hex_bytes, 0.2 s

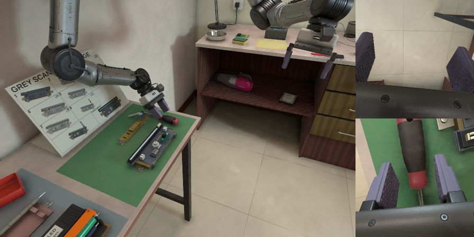R -93 579 830, 53 78 -33, -53 -1 -85, 48. L 356 299 624, -24 94 -23, -84 -8 54, 94. Base. Camera 621, -2 60 80, 100 4 0

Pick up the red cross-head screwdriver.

79980B88A8008008007E3800800800800800800000800800800
